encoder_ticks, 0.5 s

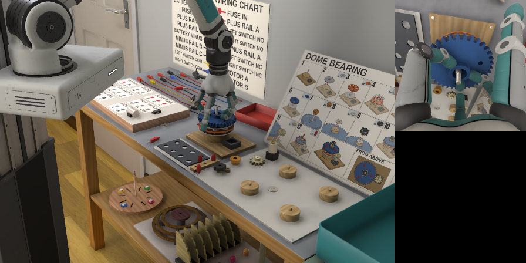R joints -55 50 98 0 32 49, 369 451 73, 0 0 -100, 99 11 0, 32, tips 0 -25 131, 99 -32 141, 14 19 133, -14 19 133, -94 -30 144. Torso joints 815. Base. Camera 686 -938 682, -24 87 -42, 96 27 0
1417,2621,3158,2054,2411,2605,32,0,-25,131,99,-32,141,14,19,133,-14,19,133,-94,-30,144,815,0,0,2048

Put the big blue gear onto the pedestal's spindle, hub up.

1416,2626,3159,2050,2406,2608,47,0,-34,134,103,-33,138,19,26,133,-20,26,133,-99,-32,140,815,0,0,2048
